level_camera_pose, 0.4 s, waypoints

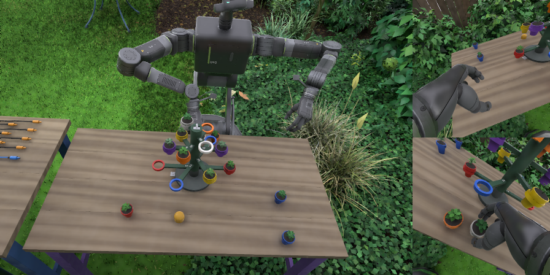R 40 948 863, 21 98 0, 1 0 -100, 55, tips 15 12 124, 24 81 125, 7 82 125, -10 41 65, -21 39 59. L 436 816 847, -42 91 0, -1 0 100, 61, tips 15 -9 125, 24 -84 126, 6 -84 126, -10 -40 66, -21 -39 60. Base. Camera 998, 5 74 67, 100 -7 0
R510737466521598500501500400055t500500500i500500500m500500500r500500500l500500500 L609704462458591500499500600061t500500500i500500500m500500500r500500500l500500500 B500500500

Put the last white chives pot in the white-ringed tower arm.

R510737466521598500501500400045t500505500i500495500m500495500l499500500
